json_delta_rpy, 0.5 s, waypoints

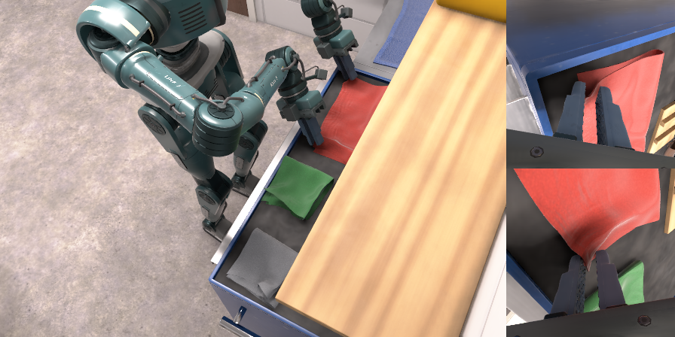R 440 -87 415, 54 -28 -79, 82 -4 57, 13. L 430 137 412, 54 -16 -83, 79 -27 56, 13. Base. Camera 736 -675 1417, -34 39 -86, 86 49 -12

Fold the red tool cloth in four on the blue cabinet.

{"right": {"position": {"x": -12.5, "y": -10.3, "z": 39.7}, "rotation": {"roll": 8.5, "pitch": 3.5, "yaw": 0.4}, "grip": 0.19}, "left": {"position": {"x": -9.8, "y": -1.4, "z": 37.8}, "rotation": {"roll": 7.6, "pitch": 5.8, "yaw": -9.3}, "grip": 0.20}, "base": {"forward": 0.0, "left": 0.1, "turn_left": 0.0}}
